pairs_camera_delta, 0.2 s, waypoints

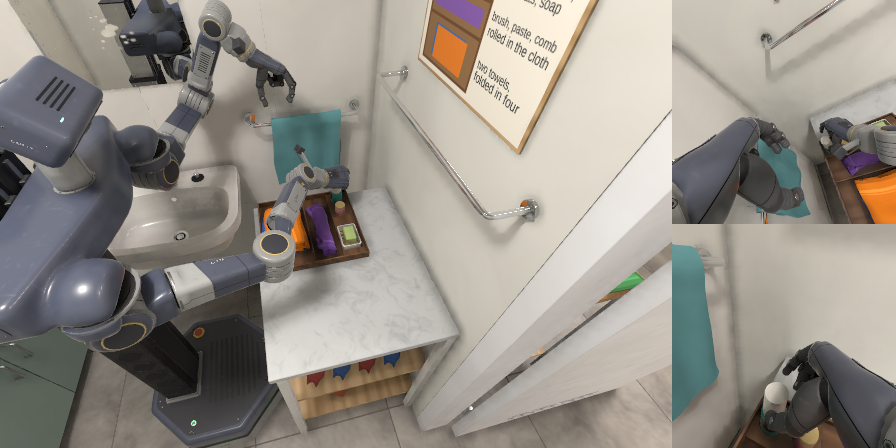R 1 -156 1134, 2 16 99, 93 -37 4, 35, tips 15 12 124, 15 81 125, 7 43 74, -10 40 66, -21 39 60. L -170 -361 922, 4 73 68, -92 30 -26, 56, tips 15 -11 125, 24 -82 125, 7 -82 125, -10 -41 66, -21 -39 59. Base. Camera 850, -1 -67 -74

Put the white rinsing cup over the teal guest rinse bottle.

R: position x=+0 y=-14 z=-22 rotation rx=-0.1 ry=+0.0 rz=+0.0 grip=+1 thumb thumb_x=+0 thumb_y=+0 thumb_z=+0 index index_x=+0 index_y=+0 index_z=+0 middle middle_x=+0 middle_y=+0 middle_z=+0 ring ring_x=+0 ring_y=+0 ring_z=+0 little little_x=+0 little_y=+0 little_z=+0 | L: position x=+0 y=+0 z=+0 thumb thumb_x=+0 thumb_y=+0 thumb_z=+0 index index_x=+0 index_y=-1 index_z=+0 middle middle_x=+0 middle_y=+0 middle_z=+0 ring ring_x=+0 ring_y=+0 ring_z=+0 little little_x=+0 little_y=+0 little_z=+0 | base forward=+0 left=+0 turn_left=+0.0
